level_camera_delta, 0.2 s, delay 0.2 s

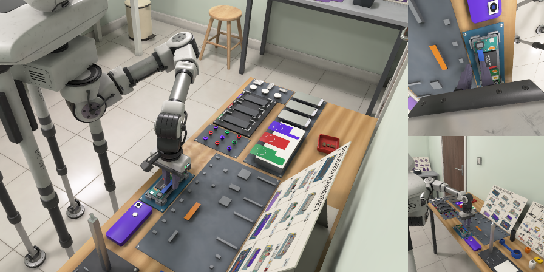R -74 814 723, 0 100 0, -86 0 51, 20. Base. Camera 870, 2 65 76, 100 -3 0

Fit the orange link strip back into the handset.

R549506447500501500506 B500500500
